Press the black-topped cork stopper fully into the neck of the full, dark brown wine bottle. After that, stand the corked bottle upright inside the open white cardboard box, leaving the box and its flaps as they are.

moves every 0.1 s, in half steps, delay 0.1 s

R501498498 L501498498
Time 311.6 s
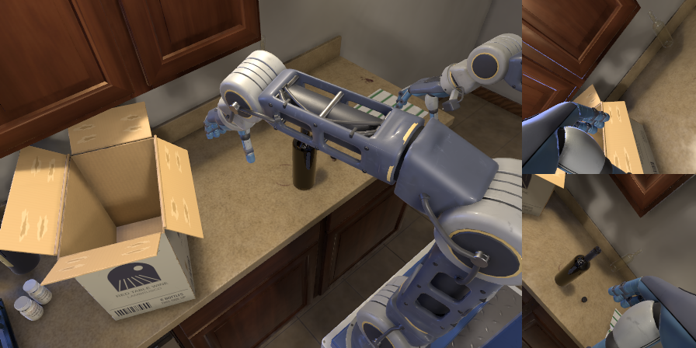C549 R580644415500600500439500579081t513490603i518589604m503590605r489590602e645595329 L481622376500600500561500421081t513510603i518411604m503411605r489410602e557584303

hold
Ri501500500r500491501
Rm501500500r500464495
Ri502500500m502500500r502446473
Rr502456456
Rr502480460
Rr501497478
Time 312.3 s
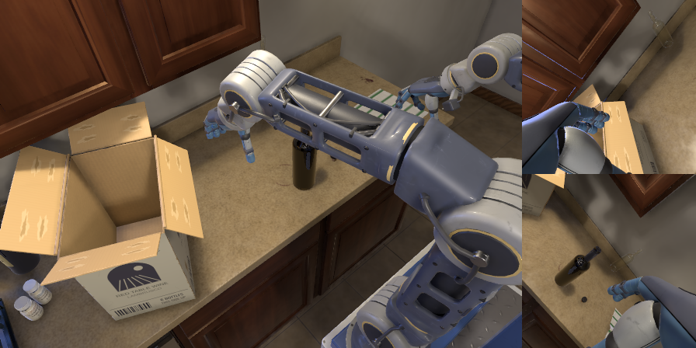C549 R580644415500600500439500579081t513490603i520589604m505590605r491534569e645595329 L481622376500600500561500421081t513510603i518411604m503411605r489410602e557584303

hold
Rt500501500i500499500m500499500r500500497
R499504502500502500500t500506502i500495502m500497501
R495512509500506500500t500525504i500486503m500486501r500500498
R488526521500512500500t500508501i500493501m500489500r501500500
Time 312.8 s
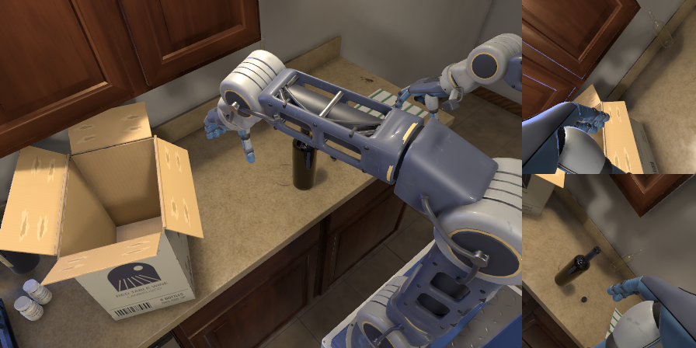C549 R580645416500600500440500580081t513493604i520586605m505588606r492534555e643594330 L481622376500600500561500421081t513510603i518411604m503411605r489410602e557584303

R479538535500518500500t500503499m500491499r500500501
R472552547500524500500t500500498i500495498r500500501
R467564556502526501500t500498500i500501500
R467568561502524501500t500515500i500493500m500490499r500500498
R467568561500522500500t500502500i500500499m500499500r500500499
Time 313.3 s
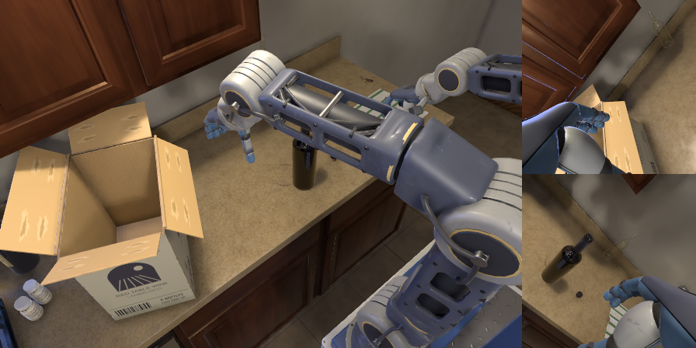C549 R573659428500600500457500590062t513502605i520577606m505576605r492534556e623586341 L481622376500600500561500421081t513510603i518411604m503411605r489410602e557584303

R468568564500518500500t501518498i499490499m500492499r500500499
R469568565503514500500t500495499i500500499m500503500r500500501
R470568564503508500500
R472568565i501503500
R473568566502498501500
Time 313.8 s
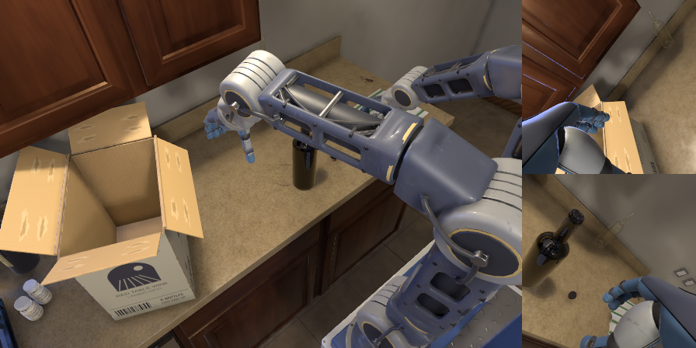C549 R564678447501600500469501595053t513507605i520573605m505573605r492534555e599585365 L481622376500600500561500421081t513510603i518411604m503411605r489410602e557584303

R473566566502492501500
R475566565502486501500
R478568565500480500500
R479572563500476500500
R481574560502472501500
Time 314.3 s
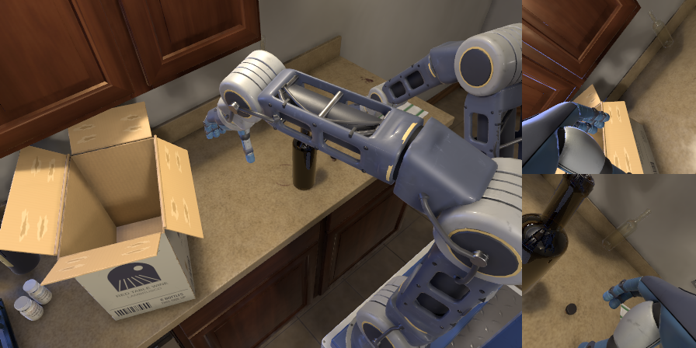C549 R557698466501600499457501590056t513505604i520574605m505574605r492534555e595595395 L481622376500600500561500421081t513510603i518411604m503411605r489410602e557584303

R485576553502468501500
R489574548502468501500
R491568542502472501500
R495564535502474501500
R496556523500478500500
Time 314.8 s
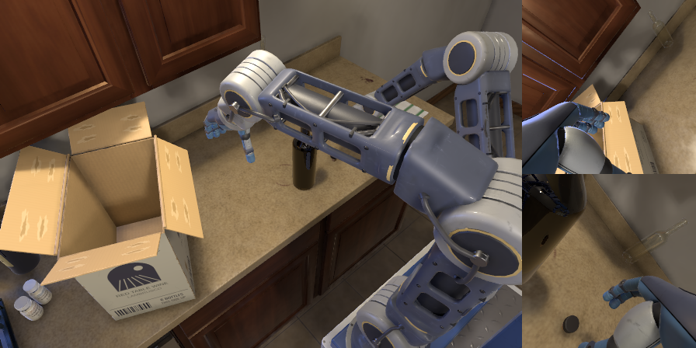C549 R553719480500600500434500575056t513505604i520574605m505574605r492534555e606614420 L481622376500600500561500421081t513510603i518411604m503411605r489410602e557584303

R498544514500484500500
R498532509502488501500
R499520504500492503500
R502510501500496500500
R501502498500498500500
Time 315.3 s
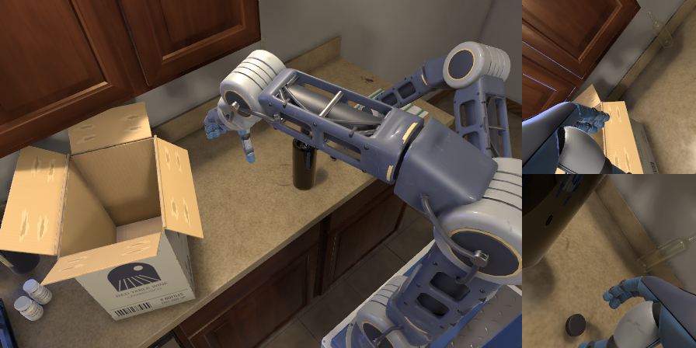C549 R552729483500600500425500566056t513505604i520574605m505574605r492534555e611623427 L481622376500600500561500421081t513510603i518411604m503411605r489410602e557584303

hold
hold
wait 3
R503496497
hold
hold
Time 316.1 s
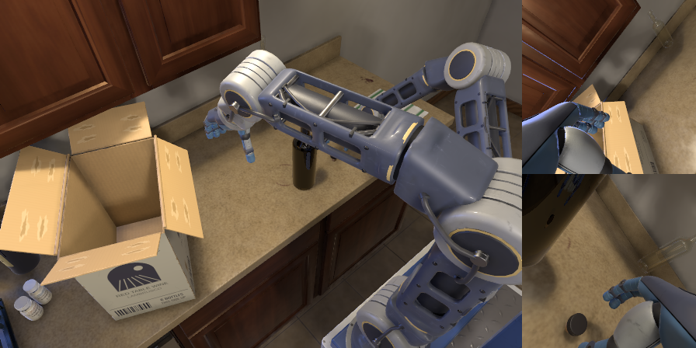C549 R552729483500600500424500565056t513505604i520574605m505574605r492534555e612623427 L481622376500600500561500421081t513510603i518411604m503411605r489410602e557584303

Rt500502500i500498500m500499500
R500506497t500505500i500497500m500498500
R498518499t500512500i499494500m500495500r500500498
R496532499t500505500i500494500r499500500
R496540499t500504500i500494500m500495500r500500501
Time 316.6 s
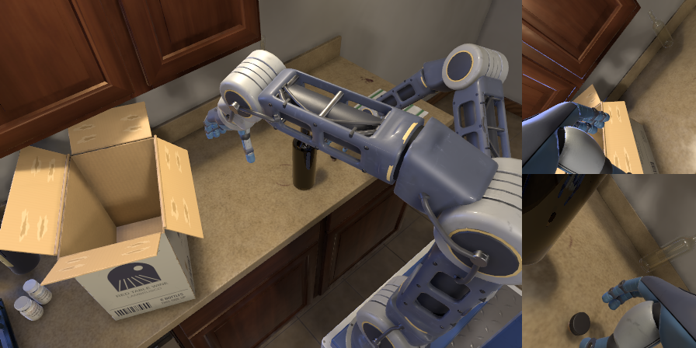C549 R552733483500600500424500565044t513513605i520568605m505570605r492534554e610626429 L481622376500600500561500421081t513510603i518411604m503411605r489410602e557584303

R498540499t500501500m500495500r500500501
R498536499i500499500m500499500
R498524499t501510499i500496500m500496500r500500499
R501514498t500504500i500498500m500498500
R501506498t501513498i499493499m500493499r500500498
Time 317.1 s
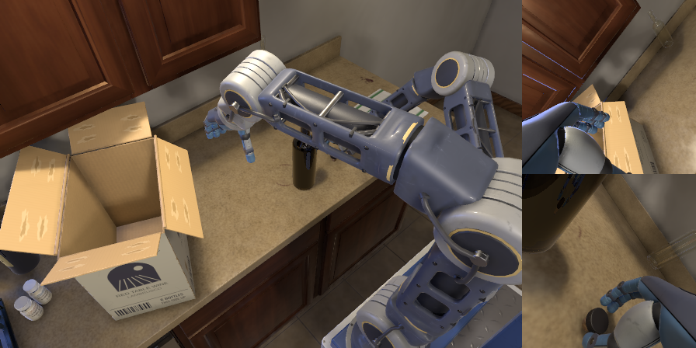C549 R551742483500600500424500565032t513519604i520563605m505565605r492534555e608631433 L481622376500600500561500421081t513510603i518411604m503411605r489410602e557584303

Rt499495500i500502500m500500501r500500501
Rr500500501
Rt499496501i500502501m500496501
Rt500499501i500500501
Rt501500500i500501500m500494499
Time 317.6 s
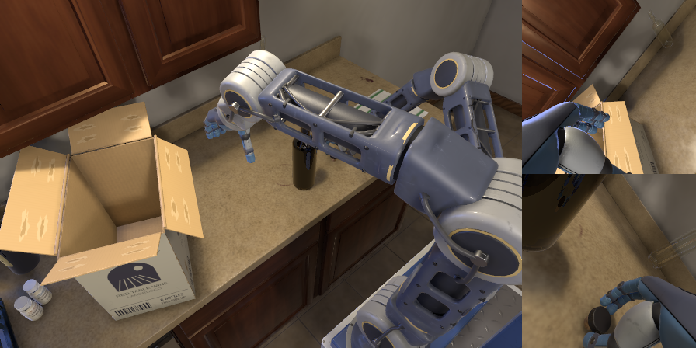C549 R551742484500600500424500565033t512517605i520564606m505560606r492534555e608631433 L481622376500600500561500421081t513510603i518411604m503411605r489410602e557584303

Rt500499500i500501500m500494500
Rm500495500
Rm500495500
Rm500494500
Rt500501500i500499500m500499500
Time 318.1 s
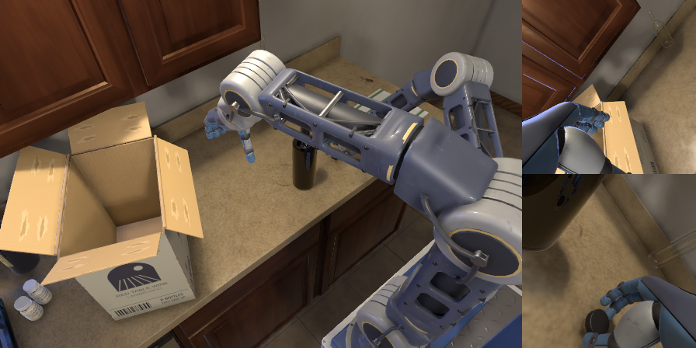C549 R551742483500600500424500565031t513515605i520565606m505553606r492534555e608631433 L481622376500600500561500421081t513510603i518411604m503411605r489410602e557584303

Rt501510498i500495499m500497498r500500499
Rt501516497i500493499m500495497r500500497
Rt501516497i499493499m500493497
Rt500514497i499494499m500490496
Rt500513497m499487495r500500498
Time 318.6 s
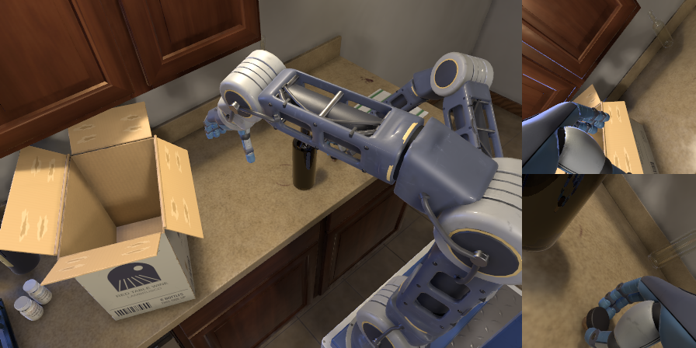C549 R551742483500600500424500565023t514520604i519558605m505555606r492534553e608631433 L481622376500600500561500421081t513510603i518411604m503411605r489410602e557584303

Rt500516496i500495499m499486494r500500498
Rr500500498
Rr500500498
R501488498r500500498e497490500 L503490497e500492500
R501474498e497474500 L503474497e500476500
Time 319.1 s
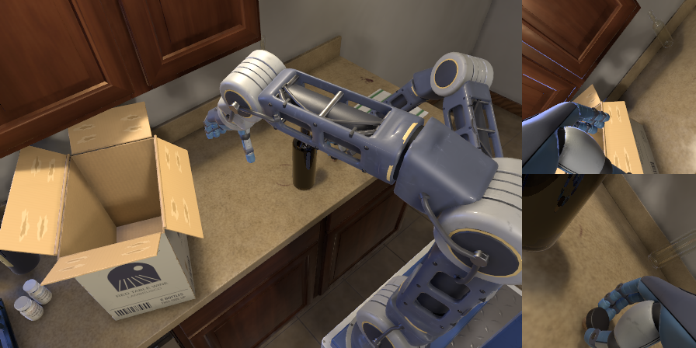C549 R551741484500600500424500565023t514520604i520556604m505554606r492534550e608631433 L481621376500600500561500421081t513510603i518411604m503411605r489410602e557583303

R500460497r500501498e498462499 L500460497e499462502
R500450497e501454498 L500450497e499458502
R501448498e503452497 L501448498e499458502
R501452498e501456498 L503454497e499458502
R501454498t499517495r500501499e500458500 L503456497e500460500
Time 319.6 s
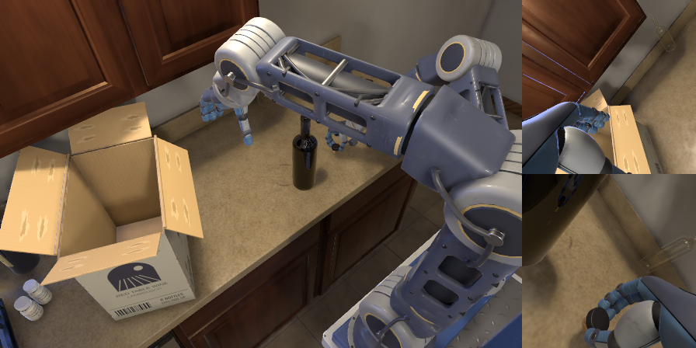C549 R551729483500600500424500565023t514520604i520556604m505554606r492535548e608619432 L481608376500600500561500421081t513510603i518411604m503411605r489410602e557572303

R501458498e500460500 L501458496e500460500
R501460498e499462502 L500460497e499460502
R501466498e497466503 L501466498e500460500
R501478498e496476505 L501480498e500468500
Re497492503
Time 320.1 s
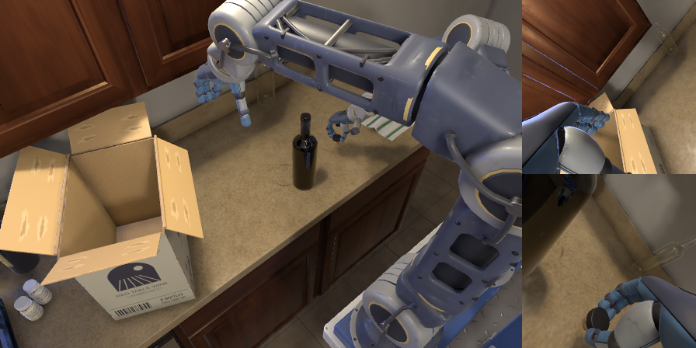C549 R551720484500600500424500565022t513520604i520557604m505554606r492536547e608609433 L481599376500600500561500421081t513510603i518411604m503411605r489410602e557562303

hold
L503498497
hold
hold
R500486497500502500500
R498472496500504500500
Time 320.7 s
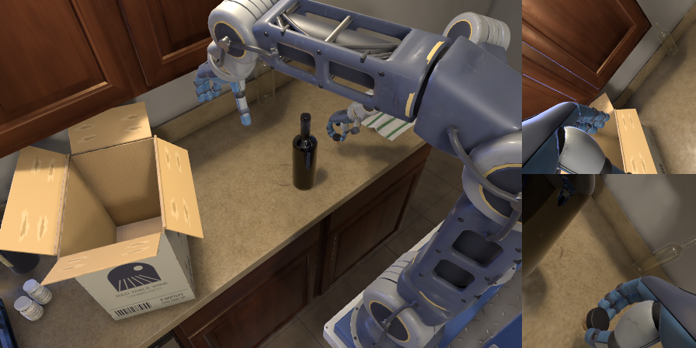C549 R551719483500600500424500566022t513520604i520557604m505554606r492536547e607608432 L481599376500600500561500421081t513510603i518411604m503411605r489410602e557562303

R495454493500506500500
R491436490500506500500t498516495
R484418484501508498500
R478408482500508500500
R475406477500508500500
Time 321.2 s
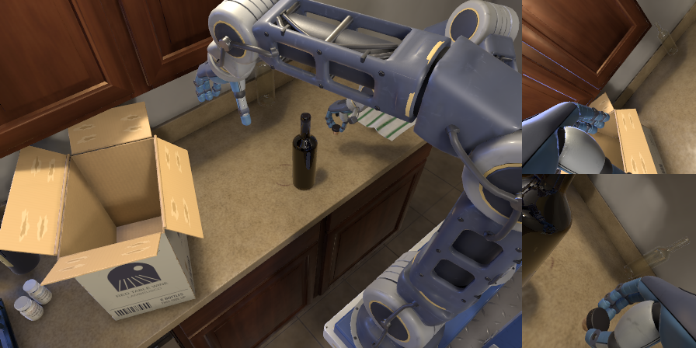C549 R548703481500600500429500570023t512520604i520556604m505554606r492536547e603594422 L481599376500600500561500421081t513510603i518411604m503411605r489410602e557562303

R475406474500510500500
R472406471500510500500
R469410469498510499500
R465414463498508499500
R462416461500506500500
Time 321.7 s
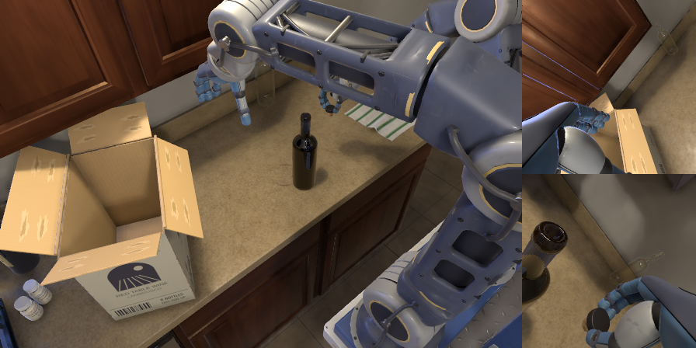C549 R540678474500600500435500576023t512520604i520556604m505554606r492536547e597578404 L481599376500600500561500421081t513510603i518411604m503411605r489410602e557562303

R458424457500500500500
R455432454500492500500
R453448456500484500500t501516496i500497499
R456466459500478500500
R464484468500478500500
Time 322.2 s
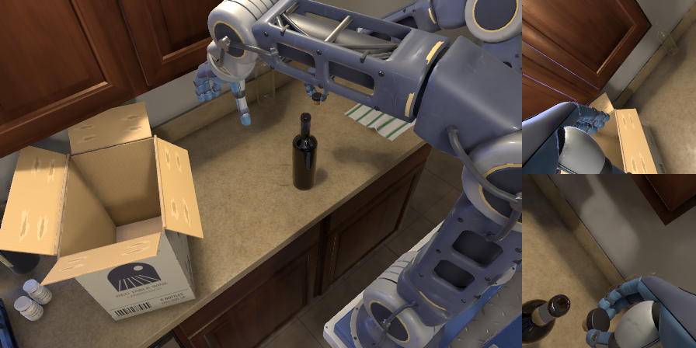C549 R527661462500600500430500572023t512520604i520556604m505554606r492536547e595572394 L481599376500600500561500421081t513510603i518411604m503411605r489410602e557562303

R475498477500480500500
R486506486499484502500
R495508491499490502500
hold
R500500497
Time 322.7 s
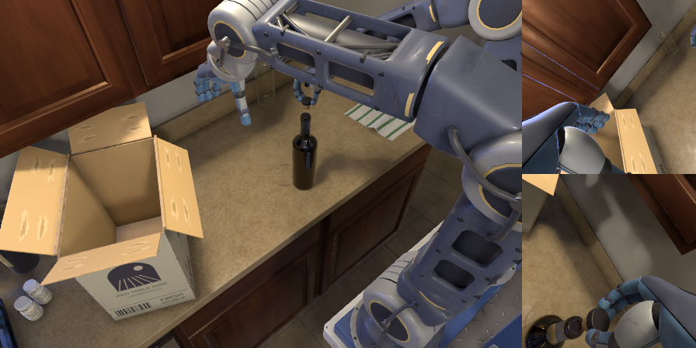C549 R522661458500600499421501561023t512520604i520556604m505554606r492536547e597574397 L481599376500600500561500421081t513510603i518411604m503411605r489410602e557562303

hold
hold
R501504498
R501510498503500500500
R500518500
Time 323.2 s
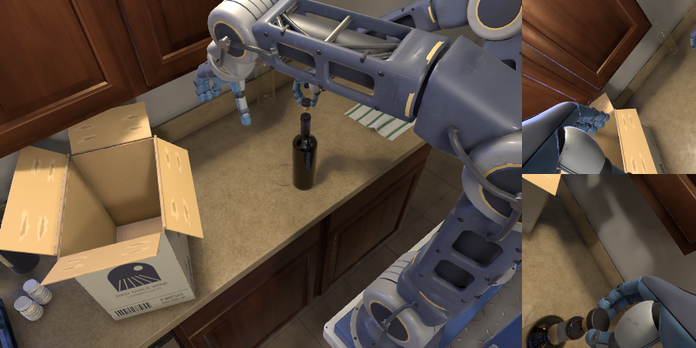C549 R522662458500600500421500561023t512520604i520556604m505554606r492536547e596574398 L481599376500600500561500421081t513510603i518411604m503411605r489410602e557562303

R502522501
R500522500501500498500
R501522498
R501520498
R504518498
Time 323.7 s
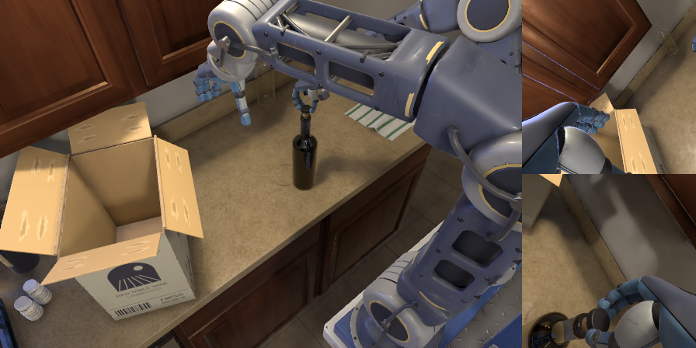C549 R522669459501600501421500561023t512520604i520556604m505554606r492536547e593576400 L481599376500600500561500421081t513510603i518411604m503411605r489410602e557562303

R503514497
R501510498
hold
hold
hold
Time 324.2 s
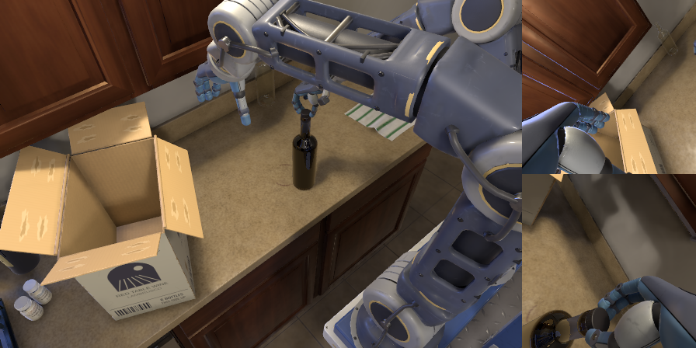C549 R522672459501600501421500561023t512520604i520556604m505554606r492536547e593576401 L481599376500600500561500421081t513510603i518411604m503411605r489410602e557562303

R503504497t502524493i499493499m500483492
R503510497t502525492i499493498m500482491
R501514498t502526491i498491498m499481491
R501520496t502531489i498490497m496480490
R502524494t503535485i498489496m495480490
R504528493t504539482i498487495m495481491
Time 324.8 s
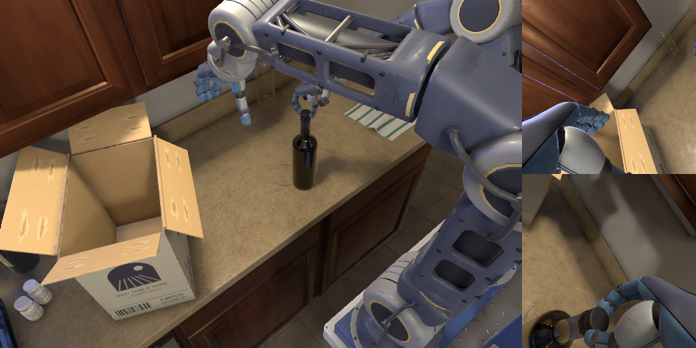C549 R521672459500600502421499561022t513518604i520554604m509552604r492536547e592577402 L481599376500600500561500421081t513510603i518411604m503411605r489410602e557562303

R505528494
hold
R508516496i499489496
R508506496
R505498497
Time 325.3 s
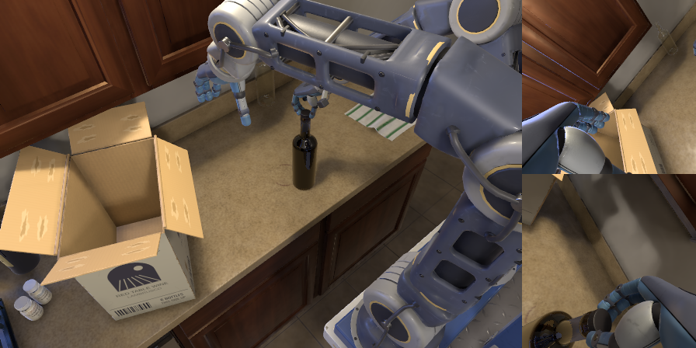C549 R521673459501600502421499561021t511519604i519554604m503552603r492536547e592577401 L481599376500600500561500421081t513510603i518411604m503411605r489410602e557562303

R504490498
R504488498
Rt502530489i499489497m501482492r500501500
Rt501526491i499490497m501483493
hold
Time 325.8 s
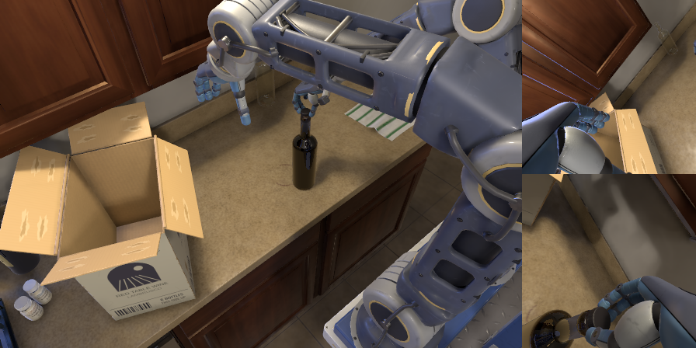C549 R522671459501600501421500561020t513522604i520556605m501551605r492536547e593576401 L481599376500600500561500421081t513510603i518411604m503411605r489410602e557562303

R500500497i498488496m504486493
R500506497
R500514497
R503518497
R504522495t501532487i498489496m497485492
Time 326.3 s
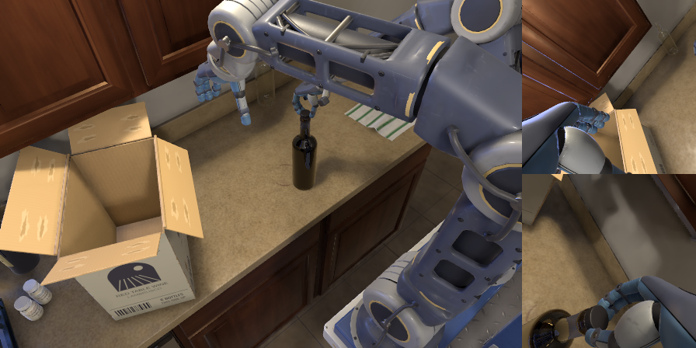C549 R522672459501600502421500561020t513519604i520555604m507550604r492537547e592577401 L481599376500600500561500421081t513510603i518411604m503411605r489410602e557562303

R502530494t502536484i498488496m497484492
R502534494t506538482i498488496m499483493
R505532494
Rt509537483m498487496
R503516490t510536484m499488497
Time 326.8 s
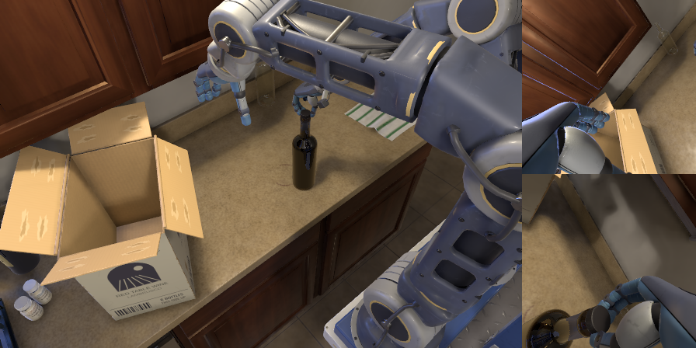C549 R521674460500600503421499561015t506522603i519552603m505546600r492537547e591577402 L481599376500600500561500421081t513510603i518411604m503411605r489410602e557562303

R503504490
R502486494t509524488i499490497m497488497
R501470496i499493498m498484493
R503480497t504517491i499493498
R501492498t503513494i499496499m498487494r500500499
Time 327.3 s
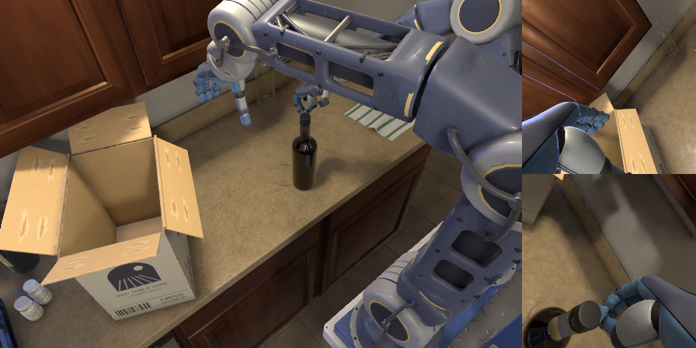C549 R522671459501600501421500561000t512540600i519544602m505542603r492537547e593576401 L481599376500600500561500421081t513510603i518411604m503411605r489410602e557562303

Rt500495505i501509503m501501502r500497509
hold
Rt499496504
Rt500502499i500499500m499497498r500500502
Rt501516492i499489497m499489494r500500498
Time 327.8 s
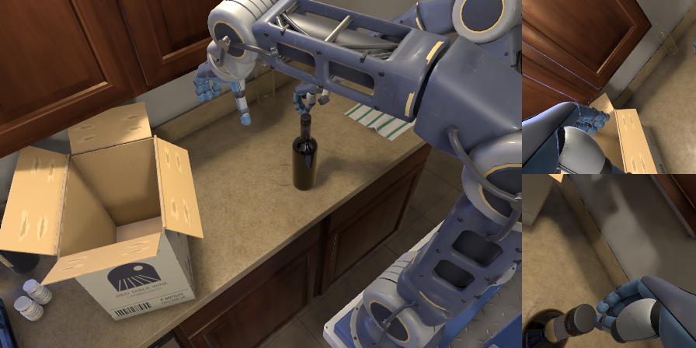C549 R522671459501600501421500561000t514538604i520553605m506542605r492534555e593576401 L481599376500600500561500421081t513510603i518411604m503411605r489410602e557562303

R503500500t504527482i498483493m498483489
R502500501t504527481i498484493m499484489r500500497
R502498501t504520486i497486494m499491494
Rt503514490m499496498r500500498
Rr500500498
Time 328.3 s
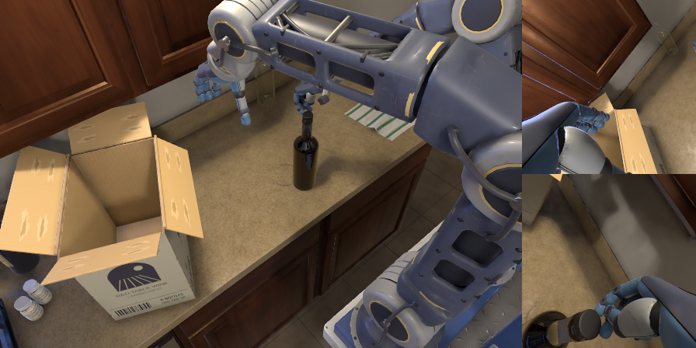C549 R522671459501600501421500561000t514554595i520544602m504529597r492534552e593576401 L481599376500600500561500421081t513510603i518411604m503411605r489410602e557562303

Rt503512491i498489495m500497498r500500498
Rr500500498
R501498498r500500498
R499498502t503510494i497492497m499497499r500501498
R498496506t501503499i497498499m500500501r500501498
